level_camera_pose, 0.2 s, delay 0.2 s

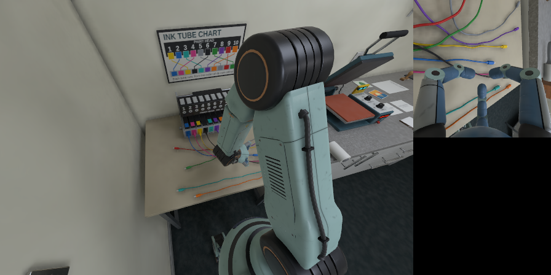R 195 628 397, 50 73 47, 86 -33 -40, 28, tips 0 -22 133, 19 11 133, -19 11 132. Base. Head -14 52. Camera 1556, 0 78 62, 100 0 0
R549657349550573547586467460028t500500500i500500500m500500500 B500500500 E500500

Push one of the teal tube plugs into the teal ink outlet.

R563659339558576528571468438029
